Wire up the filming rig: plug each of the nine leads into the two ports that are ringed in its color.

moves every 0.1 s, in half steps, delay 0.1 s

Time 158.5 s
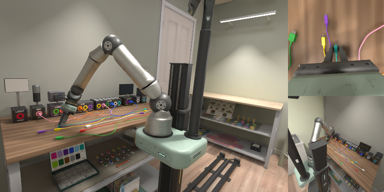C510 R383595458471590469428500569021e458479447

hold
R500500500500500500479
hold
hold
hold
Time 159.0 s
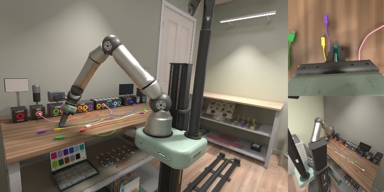C510 R383595458470590469428500569011e458479447

R500496500
R503476499500502500500
R507452504500506500500
R521436523500514500500
R534436547500524500500
R548452568500530500500
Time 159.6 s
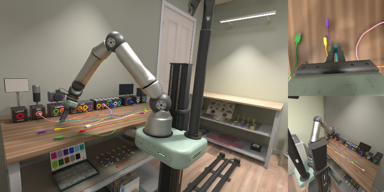C510 R385586460469590471432500573011e464474446

R554472584501532498500
R557488591501532498500e531482516
R556496590500530500500e522488517
R556500590500530500500
R556500593500532500500
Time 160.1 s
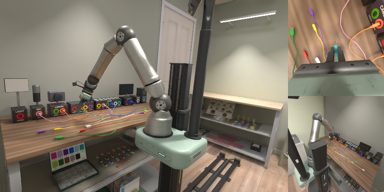C510 R400579482462590482456500590011e475466450

R556500593500532500500
R556498593500532500500
R557500591501530498500
R557500591501530498500
R557500591500532500500
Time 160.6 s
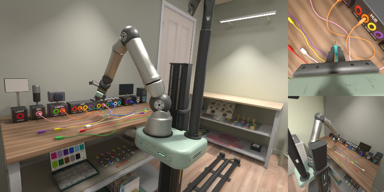C510 R415579507458590494484500599011e480465457

R557500591500532500500
R557500591500532500500
R554500591500532500500e491510528
R554498591500530500500e488512528
R554500591501530498500
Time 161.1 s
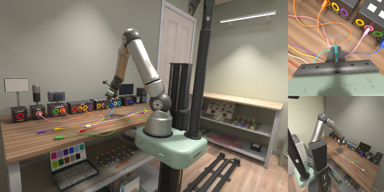C510 R431578532458590506515500599011e480466465

R559500592500532500500
R557498591500532500500
R556498593501532498500
R554502591501532498500
R551506594502532501500
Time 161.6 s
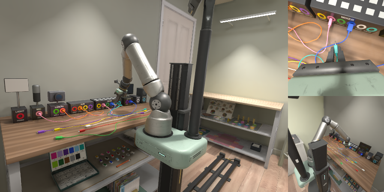C510 R446578558462591518543500590011e477471475

R541510597502530501500e478542550
R519522594500530500500
R498532585500528500500
R484532564502518501500
R476528539502508501500
